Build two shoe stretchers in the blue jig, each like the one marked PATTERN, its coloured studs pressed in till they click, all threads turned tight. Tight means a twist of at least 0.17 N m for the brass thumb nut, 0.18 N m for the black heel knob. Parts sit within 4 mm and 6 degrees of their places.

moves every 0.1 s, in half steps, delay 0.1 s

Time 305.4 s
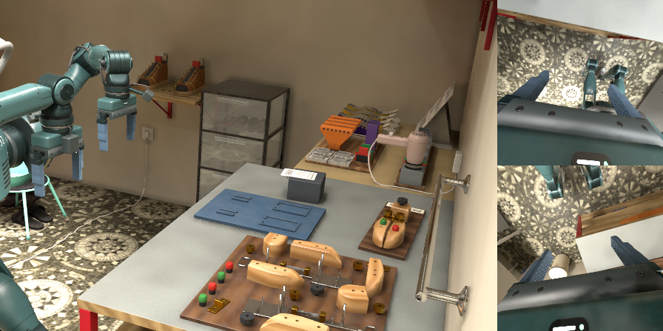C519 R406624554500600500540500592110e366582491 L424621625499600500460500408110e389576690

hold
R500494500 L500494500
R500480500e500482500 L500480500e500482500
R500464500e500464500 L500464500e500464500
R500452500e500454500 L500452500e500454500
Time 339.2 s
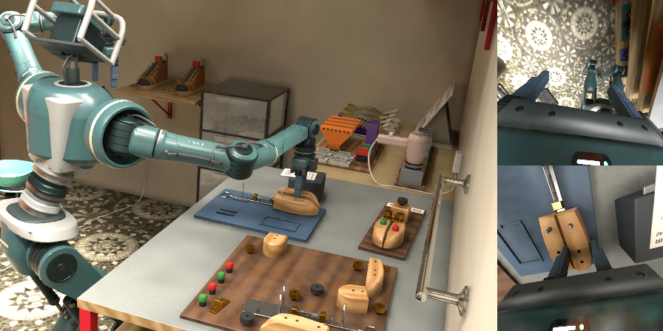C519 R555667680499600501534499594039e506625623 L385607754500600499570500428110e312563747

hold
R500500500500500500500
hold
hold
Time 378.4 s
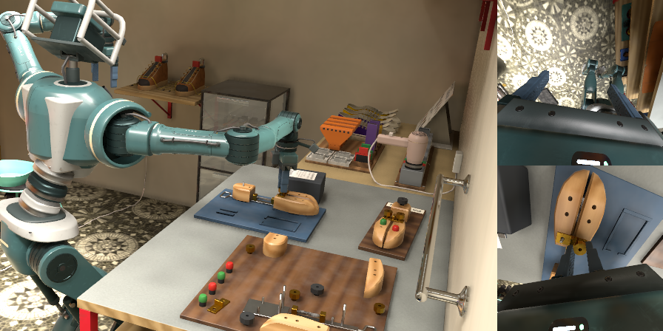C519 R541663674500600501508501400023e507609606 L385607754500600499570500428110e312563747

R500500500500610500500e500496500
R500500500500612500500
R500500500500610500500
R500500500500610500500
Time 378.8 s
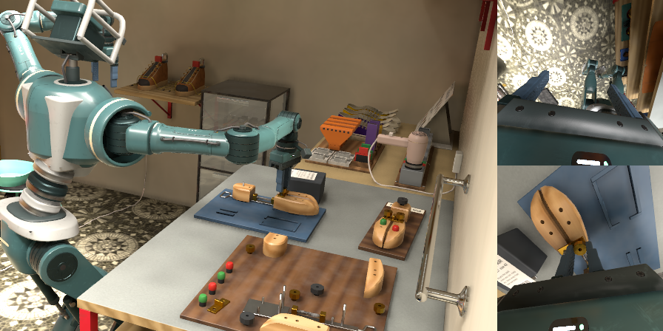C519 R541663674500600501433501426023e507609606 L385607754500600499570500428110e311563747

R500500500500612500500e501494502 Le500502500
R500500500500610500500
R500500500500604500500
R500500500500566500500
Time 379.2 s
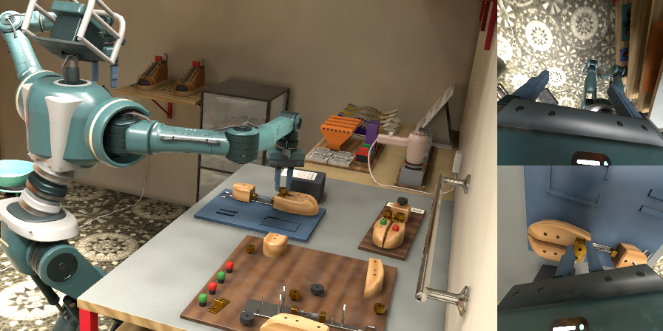C519 R541663674500600501400500497023e507608606 L385607754500600499570500428110e311563747

hold
R500500500500504500500
hold
hold
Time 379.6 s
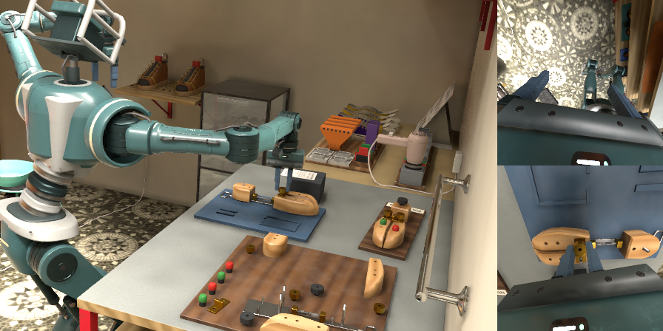C519 R541663674500600501401500517023e507609606 L385607754500600499570500428110e311563747

R500500500500452500510
R500500500500402500507
R500500500500384500500
R500500500500382500500
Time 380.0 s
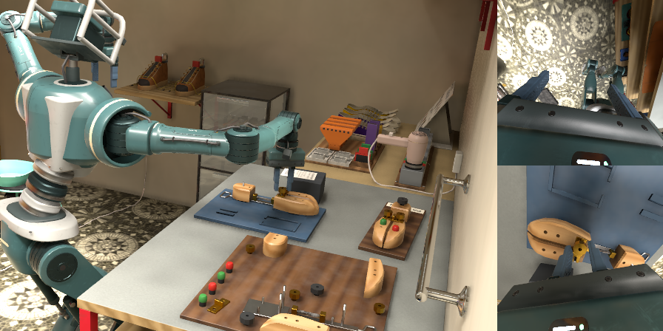C519 R541663674500600501404500471030e507609606 L385607754500600499570500428110e311563747

R500500500500382500500
R500500500500380500500e500494500 Le500502500
R500500500500382500500
R500500500500382500500
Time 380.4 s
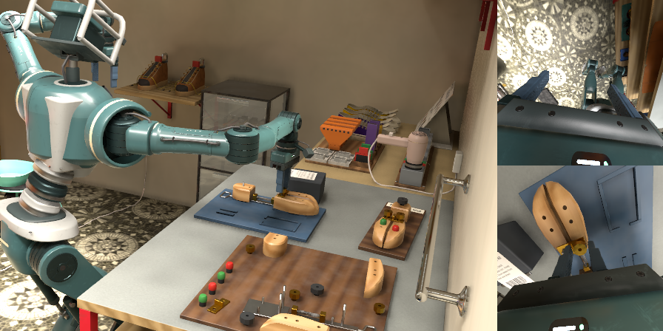C519 R541663674500600501460501408030e507609606 L385607754500600499570500428110e311563747

R500500500500380500500
R500500500500382500500
R500500500500380500500
R500500500500382500500
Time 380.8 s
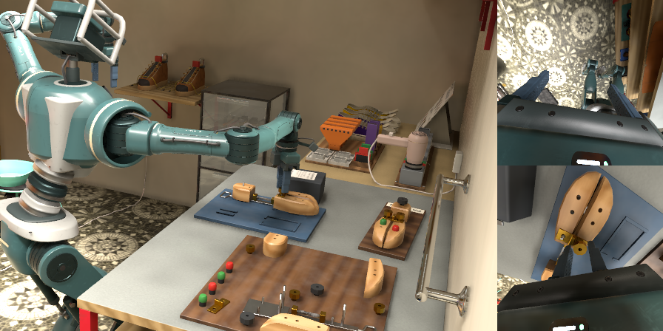C519 R541663674500600501544501410030e507609606 L385607754500600499570500428110e311563747

R500500500500382500500
R500500500500382500500e499496498
R500500500500380500500
R500500500500382500500
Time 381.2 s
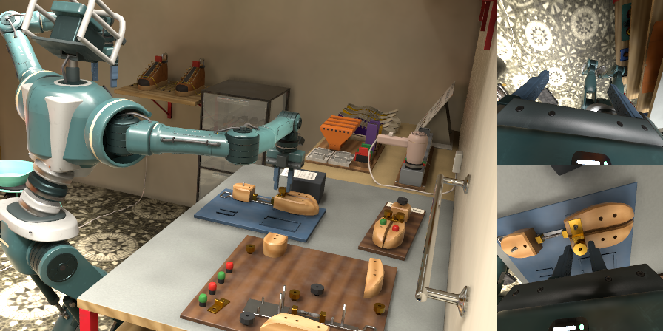C519 R541663674500600501597500477030e507609606 L385607754500600499570500428110e311563747

R500500500500382500500
R500500500500382500500
R500500500500382500500
R500500500500382500500
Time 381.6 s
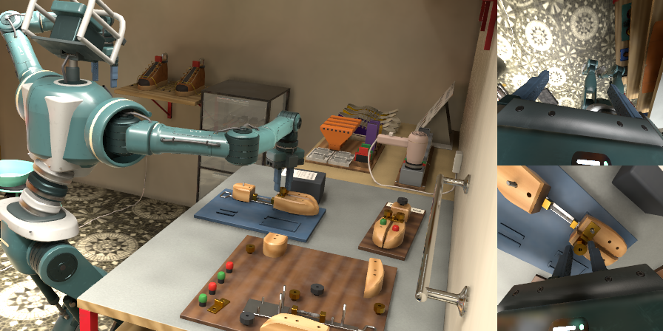C519 R541663674500600501580499560030e507610606 L385607754500600499570500428110e311563747

R500500500500382500500
R500500500500380500500e499496503
R500500500500380500500
R500498500500388500500
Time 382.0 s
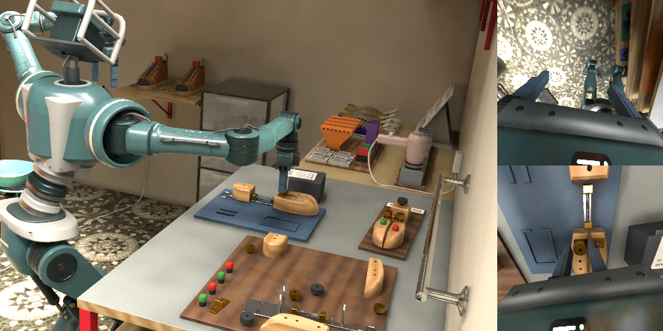C519 R541663674500600501506499600030e507610606 L385608754500600499570500428110e311563747

R500500500500430500500
R500502500498474501500
hold
R500500500
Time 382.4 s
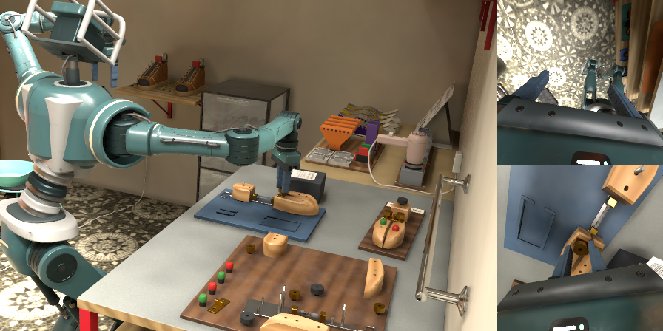C519 R541663674500600501464499593030e507610606 L385607754500600499570500428110e312563747

R500500500500502500489
hold
R500500500
hold
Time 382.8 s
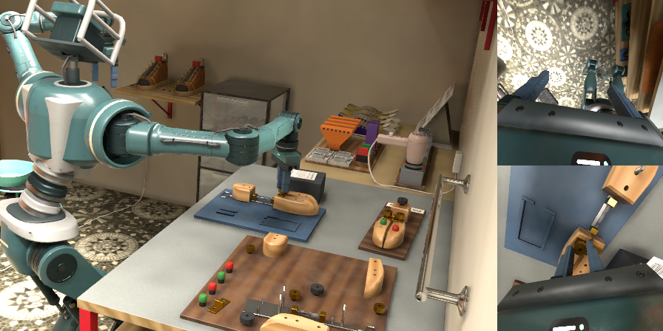C519 R541663674500600501465499594024e507610606 L385607754500600499570500428110e312563747

R500500500500506500500
R500500500500544500500
R500500500500586500500
R500500500500606500500e499494498
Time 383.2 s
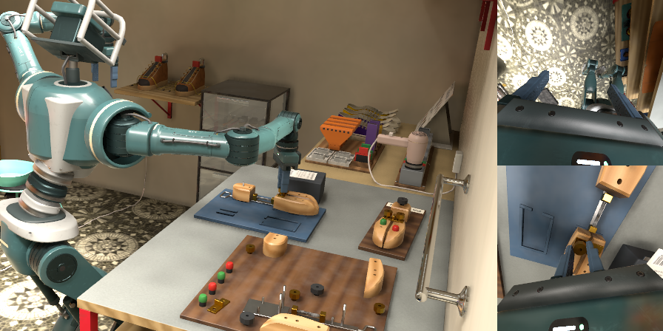C519 R541663674499600501485499599024e507610606 L385607754500600499570500428110e312563747

R500500500500610500500
R500500500500608500500
R500500500499608498500
R500500500499610498500
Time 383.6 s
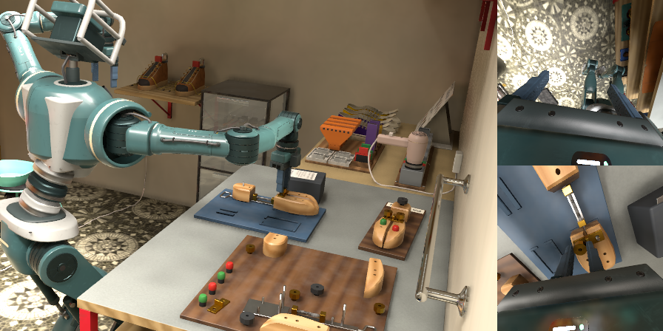C519 R541663674499600501561500579024e507609606 L385607754500600499570500428110e311563747

R500500500500610500500
R500500500500610500500
R500500500500610500500e499494498
R500500500500610500500
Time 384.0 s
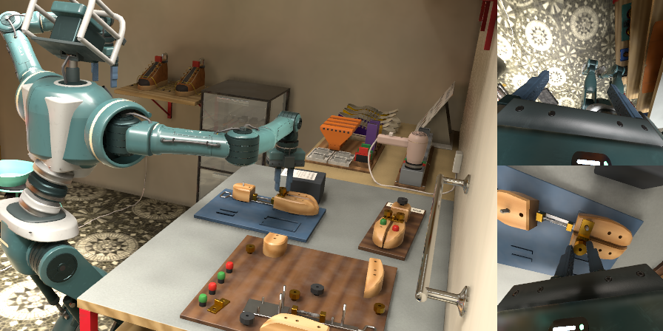C519 R541663674499600501599500511024e507610606 L385607754500600499570500428110e312563747

R500500500500610500500
R500500500500610500500
R500500500500610500500
R500500500499608498500
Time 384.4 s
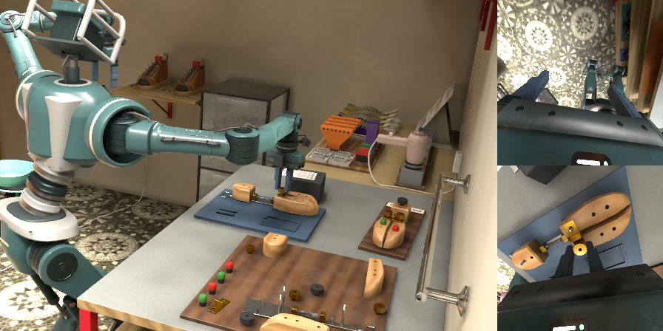C519 R541663674499600501576501435024e507609606 L385607754500600499570500428110e311563747

R500500500499608498500e500494500 Le500502500
R500500500500610500500
R500500500500610500500
R500500500500610500500
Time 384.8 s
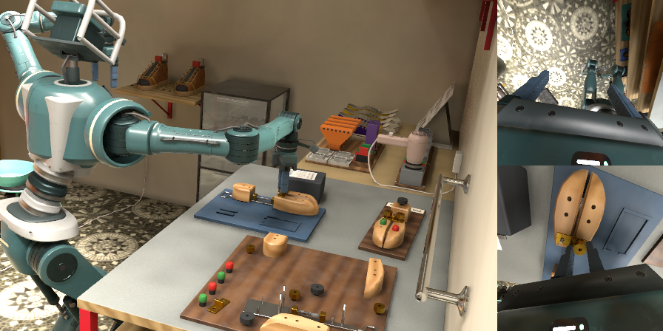C519 R541663674500600501507501400024e507609606 L385607754500600499570500428110e311563747

R500500500500608500500
R500500500500610500500
R500500500500610500500e500494500 Le500502500
R500500500500610500500
